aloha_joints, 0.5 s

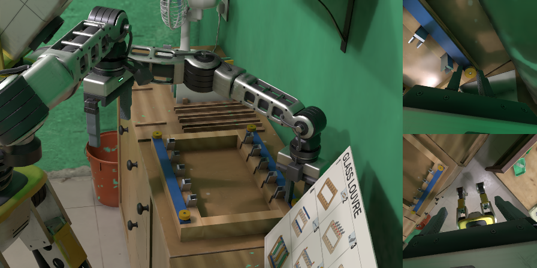R joints 125 21 -83 111 128 -95 94, 278 -25 326, 0 0 -100, 0 -100 0, 110. L joints 88 23 -100 40 -83 82 91, 610 262 70, 0 0 -100, 96 -27 0, 33. Torso joints 377. Base. Camera 829 -973 941, -31 81 -50, 92 38 5
[1.535, 0.409, -1.738, 0.701, -1.455, 1.430, 1.580, 0.30, 2.187, 0.368, -1.454, 1.939, 2.232, -1.659, 1.636, 1.00, 0.377, 0.000, 0.000, 0.000]

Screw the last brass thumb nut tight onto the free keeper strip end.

[1.539, 0.402, -1.749, 0.688, -1.442, 1.430, 2.670, 0.30, 2.187, 0.369, -1.454, 1.939, 2.232, -1.659, 1.636, 1.00, 0.377, 0.000, 0.000, 0.000]
